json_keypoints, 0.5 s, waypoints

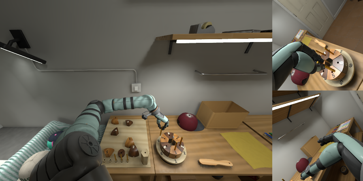R 320 -273 1075, 49 87 -2, 87 -49 6, 81, tips 13 -10 103, 18 89 104, 3 90 105. L 442 240 1058, 1 -2 -100, -47 88 -3, 1, tips 12 -32 105, 18 -46 106, 4 -45 105. Base. Head 46 28. Camera 64 67 1539, 60 64 -48, 72 -69 -1
{"right": {"points": [261.1, -377.4, 1077.9, 276.4, -248.3, 1072.2, 363.9, -297.6, 1078.5], "thumb": [12.6, -10.4, 103.3], "index": [17.8, 89.0, 104.3], "middle": [3.4, 89.7, 105.3]}, "left": {"points": [439.9, 242.4, 1177.7, 436.6, 248.9, 1057.4, 446.4, 230.5, 1058.0], "thumb": [12.0, -31.7, 104.5], "index": [18.0, -45.6, 106.0], "middle": [3.8, -44.7, 104.6]}, "base": [0.0, 0.0, 0.000], "head": [0.809, 0.489]}

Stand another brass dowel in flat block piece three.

{"right": {"points": [261.8, -377.8, 1077.9, 276.3, -248.6, 1072.1, 364.0, -297.3, 1078.7], "thumb": [12.6, -10.3, 103.3]}, "left": {"points": [542.3, 175.7, 1151.6, 540.4, 180.9, 1031.3, 552.3, 164.8, 1032.1], "thumb": [15.0, -36.7, 103.5], "index": [17.9, -41.3, 104.2], "middle": [3.9, -44.9, 104.1]}, "base": [0.4, -0.4, 0.000], "head": [0.808, 0.488]}
